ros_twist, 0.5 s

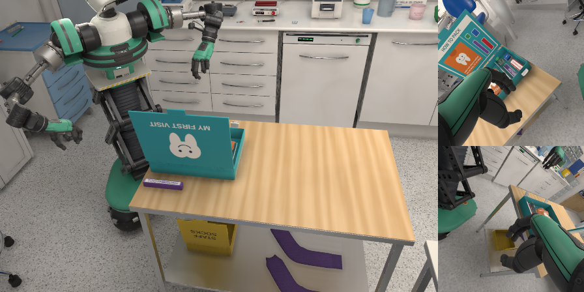R 469 -371 955, 0 8 -100, -17 98 8, 35, tips 15 22 124, 24 72 125, 7 72 126, -10 40 66, -21 39 60. L 411 237 1019, -1 0 -100, -46 89 1, 40, tips 15 -19 124, 24 -74 126, 7 -74 125, -10 -40 66, -21 -39 59. Base. Camera 1685 -450 1739, -68 40 -62, 55 84 -6

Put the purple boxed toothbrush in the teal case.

right_twist: {linear: {x: 0.000, y: 0.000, z: 0.000}, angular: {x: 0.00, y: 0.00, z: 0.00}}
right_gripper: {position: 0.035}
right_thumb: {thumb_x: 0.000, thumb_y: 0.000, thumb_z: 0.000}
right_index: {index_x: 0.000, index_y: 0.000, index_z: 0.000}
right_middle: {middle_x: 0.000, middle_y: 0.000, middle_z: 0.000}
right_ring: {ring_x: 0.000, ring_y: 0.000, ring_z: 0.000}
right_little: {little_x: 0.000, little_y: 0.000, little_z: 0.000}
left_twist: {linear: {x: 0.000, y: 0.000, z: 0.000}, angular: {x: 0.00, y: 0.00, z: 0.00}}
left_gripper: {position: 0.040}
left_thumb: {thumb_x: 0.000, thumb_y: 0.000, thumb_z: 0.000}
left_index: {index_x: 0.000, index_y: 0.000, index_z: 0.000}
left_middle: {middle_x: 0.000, middle_y: 0.000, middle_z: 0.000}
left_ring: {ring_x: 0.000, ring_y: 0.000, ring_z: 0.000}
left_little: {little_x: 0.000, little_y: 0.000, little_z: 0.000}
cmd_vel: {linear: {x: 0.094, y: -0.252}, angular: {z: 0.610}}
